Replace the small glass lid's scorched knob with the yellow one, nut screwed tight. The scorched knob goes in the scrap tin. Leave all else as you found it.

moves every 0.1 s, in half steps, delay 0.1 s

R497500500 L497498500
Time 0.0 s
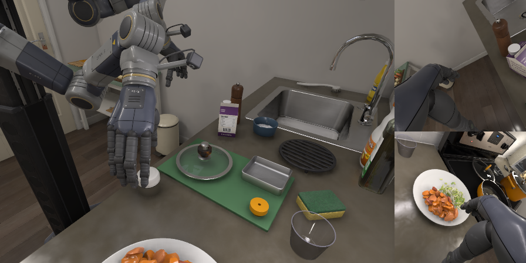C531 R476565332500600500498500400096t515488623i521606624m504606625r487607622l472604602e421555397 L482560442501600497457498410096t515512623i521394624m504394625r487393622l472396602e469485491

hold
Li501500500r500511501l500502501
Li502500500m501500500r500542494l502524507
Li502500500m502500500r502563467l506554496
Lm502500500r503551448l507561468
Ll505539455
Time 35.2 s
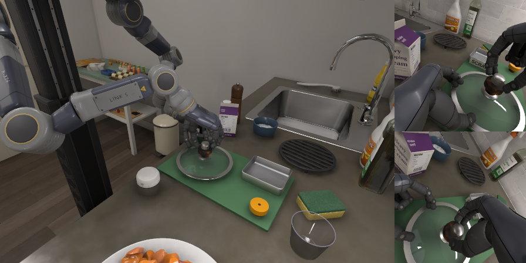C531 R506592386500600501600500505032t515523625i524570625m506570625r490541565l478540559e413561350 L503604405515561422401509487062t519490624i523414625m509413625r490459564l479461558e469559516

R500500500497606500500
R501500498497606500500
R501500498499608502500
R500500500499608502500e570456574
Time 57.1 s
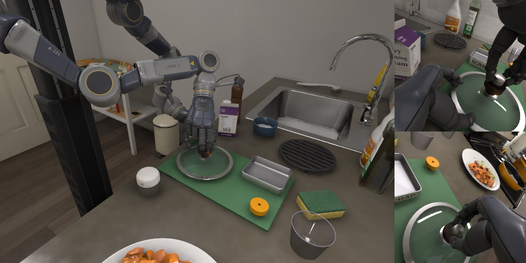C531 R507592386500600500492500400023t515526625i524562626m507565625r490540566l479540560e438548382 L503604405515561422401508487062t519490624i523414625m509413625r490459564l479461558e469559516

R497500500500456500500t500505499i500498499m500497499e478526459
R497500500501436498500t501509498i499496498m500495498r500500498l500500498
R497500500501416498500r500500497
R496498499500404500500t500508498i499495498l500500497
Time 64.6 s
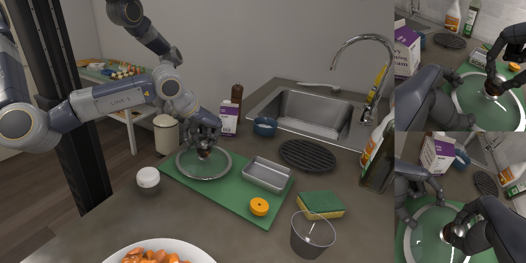C531 R506591387499600499581501559018t516529624i524562625m506563625r490541557l478542551e416554345 L503604405515561422401508488062t518492624i523414625m509414625r490459564l479461558e469559517

R498500499502398501500
R498500499502396501500r500502499
R500500500501406498500
R500500500501426498500
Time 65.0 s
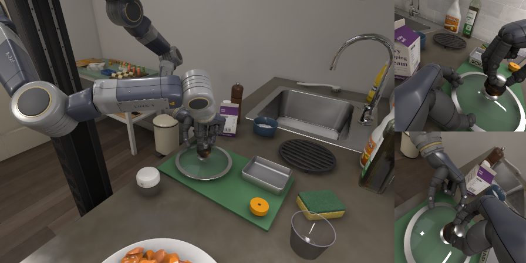C531 R506591386499600499527501596018t515529624i524561625m506563625r490542556l478542551e428545349 L503604405515561422401508488062t518492624i523414625m509414625r490459564l479461558e469559517

R498498499501456498500
R498498499500482500500t499512497i499496499m500492498
Rt499510498i499497499m500494498
hold
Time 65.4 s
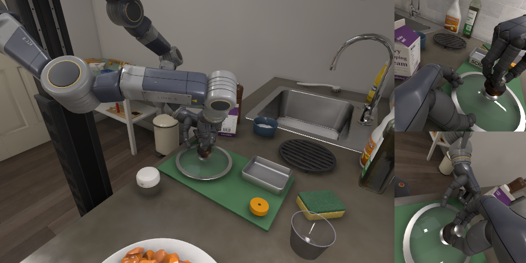C531 R506591387499600500491500600019t515528624i524561625m506563626r490543556l478542551e437537357 L503604405515561422401508487062t518491624i523414625m509414625r490459564l479461558e469559517

Rm500493497
Rt501511497i500497499
R497496500
hold
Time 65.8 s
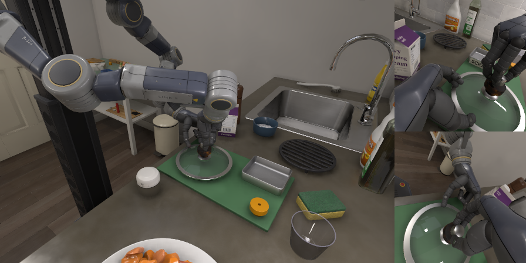C531 R506591387499600500491500600019t514528624i524561625m507563625r490543556l478542551e437537357 L503604405515561422401508487062t518491624i523414625m509414625r490459564l479461558e469559516

hold
L498500499500500500500
hold
hold
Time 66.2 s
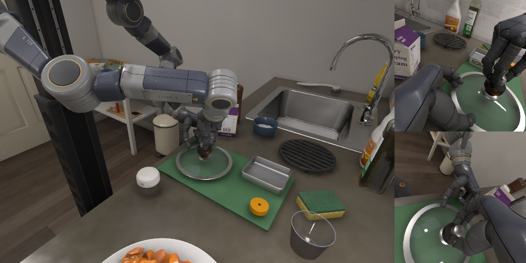C531 R506591387499600500491500600019t515528624i524561625m507563625r490543556l478542551e437537357 L503604405515561422401509487062t517491624i523414625m508414625r490459564l479461558e469559517

R497498500 Lm499500500
hold
L497498500500500500500
hold
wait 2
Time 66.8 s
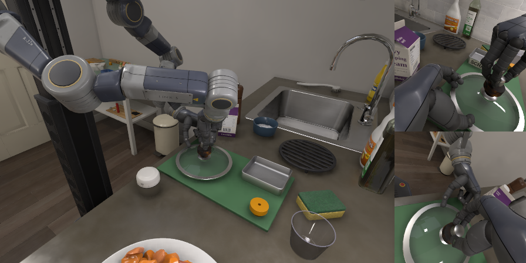C531 R506591387499600500491500600019t515528624i524561625m507563625r490543556l478542551e437537357 L503603405515560422401508487062t516491624i523414625m506414625r490459564l479461558e469559517

R496492499 Lr500500501
R494486498 Lt499501500i500499500m500499500l500500501
R493478492500500497500t502510497m499492497 L497500500502500501500t499503500i500497500m500497500r500500502
R487474483499500494500 L497498500502498504500t499504500l500500501
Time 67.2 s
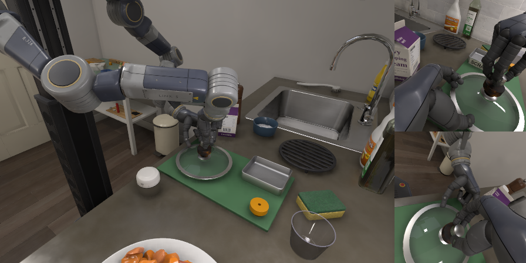C531 R506589386500600500491500600019t515528624i524561625m507563625r490543556l478542551e436537355 L503603405515560422401508487063t516491624i523414625m507414625r490459565l479461558e469559517

R476478462497500490500 L499484494504498505500t499504500m500497500
R463486443495500484500 L501468486505496504500m499497500
R452494427492500477500 L501464468508494506500m500499500
R447498416492500474500e416538435 L501468458512492511500
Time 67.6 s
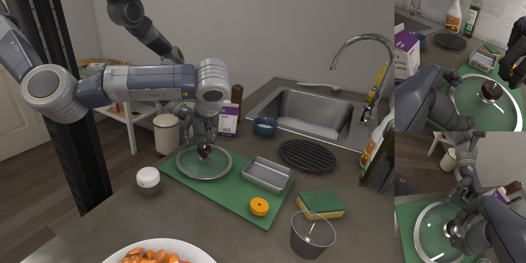C531 R502585379507600497491503600019t517528624i524562625m506562625r490543556l478542551e429540347 L504600404515563423401506486069t515495624i523412625m506411625r490459566l478461559e471559515

R445500412492500474500t499510498m500493497e414532444 L499476464510494510500
R444500414491500476500e413532456 L498486476507496508500
R448500419491500476500t499512497e418530467 L500494490
R453500428491498478500t499514496i499496498m500492496
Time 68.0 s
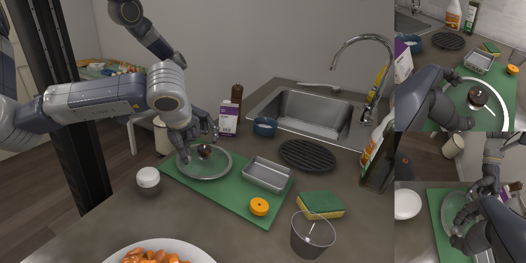C531 R491585360527596491493512599019t516528624i524562625m506562625r490543556l478542551e410549335 L504595396513569429402500482069t515495624i523412625m507411625r490459566l478461559e474563506

R466500448492498484500t499512497i499497499
R479500467496500489500t499510497m500493497
R491500486
hold
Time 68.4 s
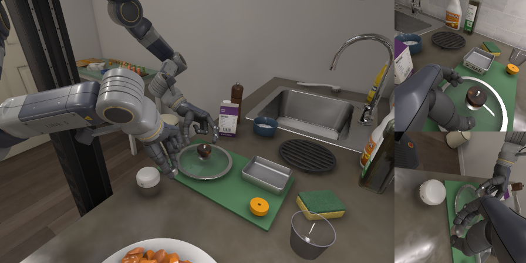C531 R484585347540591486494518598019t516528624i524562625m506562625r490543556l478542551e397554332 L504595396513569429402500481069t515495624i523412625m507411625r490459566l478461559e474563505

R499500502
hold
hold
hold
hold
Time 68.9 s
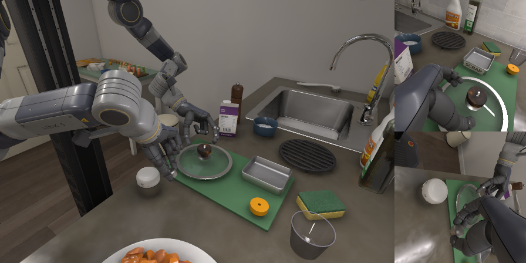C531 R484585347539591486494518598019t516528624i524562625m506562625r490543556l478542551e397554332 L504595396513569429402500481069t515495624i523412625m507411625r490459566l478461559e474563505

R498498503
hold
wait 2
L501500488t500495500i500505500m500505500
L503502475
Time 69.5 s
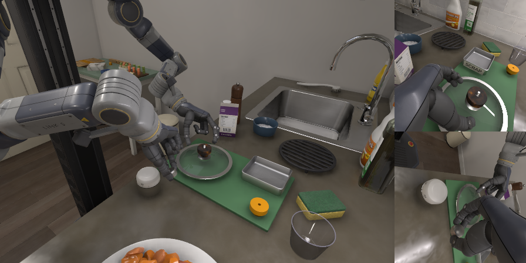C531 R484585347539591486494518598019t516528624i524562625m506562625r490543556l478542551e397554332 L504595396513569429402500481069t515495624i523412625m507411625r490459566l478461559e474564504

L503504470t500495500i500505500m500505500
L504504471501500498500t500495500i500505500m500505500e509508467
L502502477t500496500i500505500m500505500
L501500486t500496500i500505500m500505500
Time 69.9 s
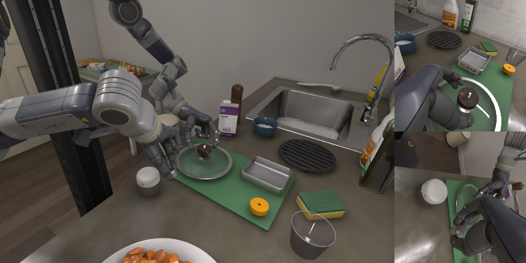C531 R484585347539591486494518598019t516528624i524562625m506562625r490543556l478542551e397554332 L506596390513569429402500482058t515490624i523418625m506417625r490459566l478461559e475566499

Lt500496500i500505500m500505500
Lt500496500i500505500m500505500
Lt500496500i500505500m500505500
Lt500496500i500505500m500505500
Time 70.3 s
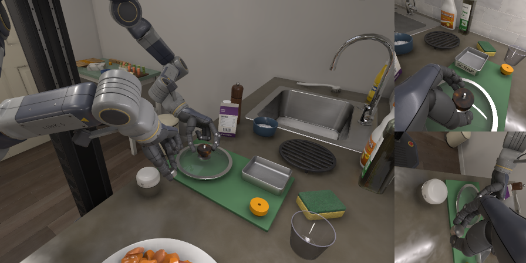C531 R484585347539591486494518598019t516528624i524562625m506562625r490543556l478542551e397554332 L506596388514570429402500481045t515484624i523425625m506424625r490459566l478461559e476566497

Lt500496500i501500500m500505500
L497498500t500496500m500505500
L497492500t500494499i500503499m500502499r500500499
L497486500t501488498i499507499m500505498r500500497l501500498
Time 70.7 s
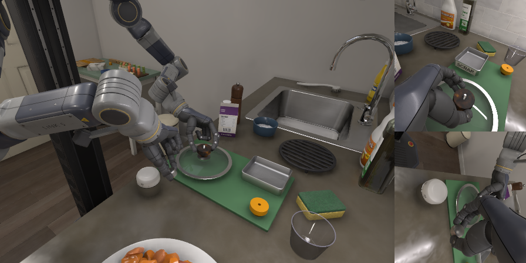C531 R484585347539591486494518598019t516528624i524562625m506562625r490543556l478542551e397554332 L506596388514569429402500481040t515482625i524426625m506427626r490459566l478461559e476566497

L499474502t501483496i499510498m500508497
Rt498511498i500498500 L499464502t501484497r500500497l501500497
L499458502t501483497i499510499m499509498r500500497
L500458500l500500498e519490491
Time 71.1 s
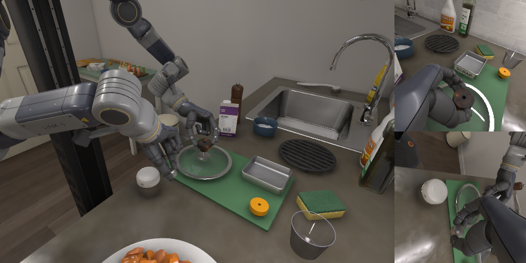C531 R484585347539591486494518598019t515528624i524562625m506562625r490543556l478542551e397554332 L506589388514569429402500481038t515480624i524428625m506427625r490459562l479461556e477566496

L511464496502500501500r500500497l500500498
L526474489506500502500
L550492480512502501500r500500497l500499498
L570506469513502502500e547468460
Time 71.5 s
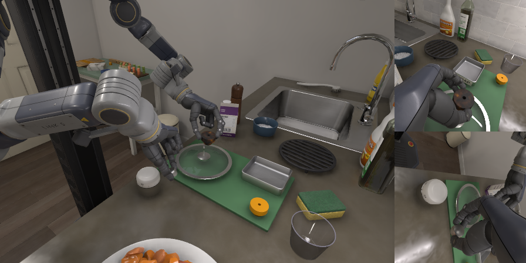C531 R484585347539591486494518598019t515528624i524562626m506562625r490543556l478542551e397554332 L512584385512573433402500482038t515481624i524428626m506428625r490460559l479460554e483562492

L582514463516502502500e553460452
L588518461518502503500r499499498l500499498e552458444
L591520460518502503500e547456440
L591520460519502501500e542454436
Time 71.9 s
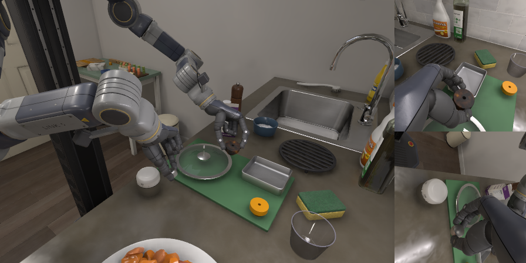C531 R484585347539591486494518598019t515528624i524562626m506562625r490543556l478542551e397554332 L531589377509581443401500484038t515481624i524428626m506428625r490459557l478459552e494553480

Rt501511497m500492496 L586518464519502501500r500498499l500499499e533456432
L579516467516502502500e524460433
L558512476512502501500e515470446
L535508486e508482466
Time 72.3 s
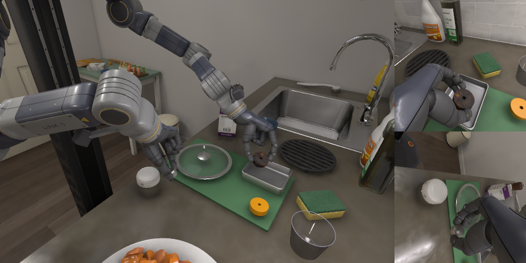C531 R484585347539591486494518598019t516528624i524562626m506562625r490543556l478542551e397554332 L548593369506588453401499485038t515481624i524428626m506428625r490457556l478458551e499545467

L515504496503500500500e503492482
hold
hold
hold
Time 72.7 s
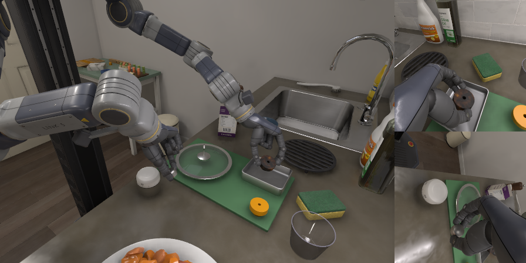C531 R484585347539591486494518598019t516528624i524562626m506562625r490543556l478542551e397554332 L550593369506588454401500486038t515481624i524428626m506428625r490457556l478458551e500544465

hold
hold
L499500502
L499500504
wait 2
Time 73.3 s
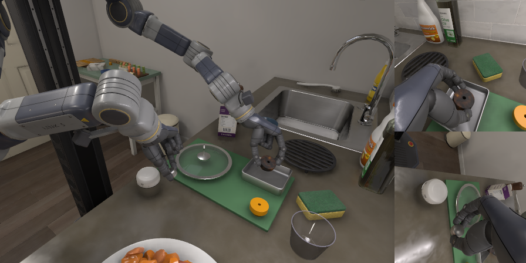C531 R484585347539591486494518598019t516528624i524562626m506562625r490543556l478542551e397554332 L550594369507588454401500485038t515481624i524428626m506428625r490457556l478458551e500544466

hold
L498508499
L497518498
L496526499
